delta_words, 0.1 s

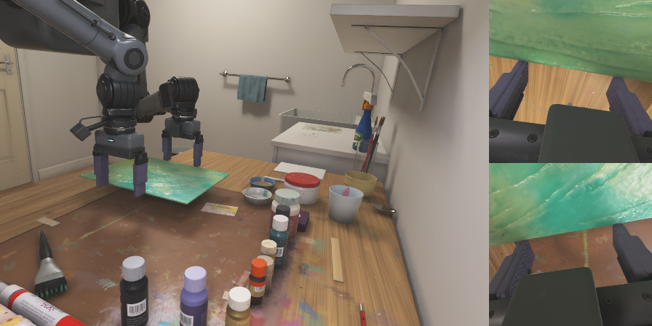R -259 265 634, -1 100 -2, 94 0 -35, 94. L -169 265 875, 0 100 2, -94 -1 35, 94. Base. Camera 332, 2 29 96, 100 -8 0

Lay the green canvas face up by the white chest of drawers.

R right 4 up 1 away 6 tipaway 1 L left 1 up 2 near 5 tipnear 1 B500560500
